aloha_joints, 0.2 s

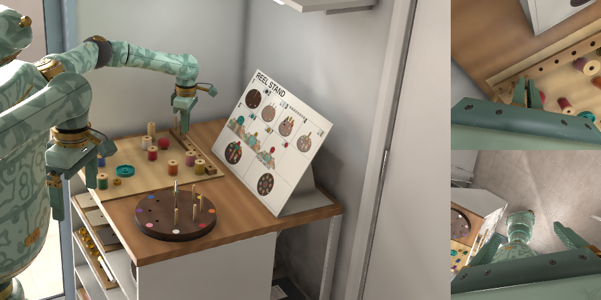R joints 130 42 -93 114 -101 121 -149, 375 -167 366, 0 0 -100, 0 -100 0, 110. L joints 115 102 -124 65 119 -88 -6, 232 742 68, 0 0 -100, 8 -100 0, 7. Torso joints 352. Base. Camera 980 -1145 1086, -27 84 -47, 94 33 5
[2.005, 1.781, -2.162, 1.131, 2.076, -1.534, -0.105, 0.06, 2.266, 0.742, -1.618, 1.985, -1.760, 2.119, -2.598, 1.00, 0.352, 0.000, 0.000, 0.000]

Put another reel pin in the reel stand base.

[1.994, 1.804, -2.071, 1.168, 2.065, -1.622, -0.050, 0.00, 2.267, 0.743, -1.618, 1.986, -1.760, 2.119, -2.597, 1.00, 0.352, 0.000, 0.000, 0.000]
